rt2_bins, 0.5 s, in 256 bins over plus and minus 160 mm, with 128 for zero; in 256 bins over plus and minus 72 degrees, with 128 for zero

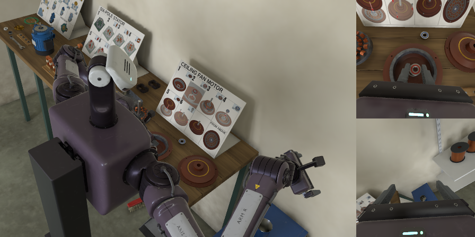R 464 -461 426, 81 -9 -57, -34 -88 -33, 110. L 425 190 67, 57 -6 -82, -10 -99 0, 31. Base. Camera -364 -667 1266, 55 50 -67, 73 -68 9

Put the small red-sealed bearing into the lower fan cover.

0 128 128 128 128 128 128 0 128 131 104 128 128 127 210 128 128 128
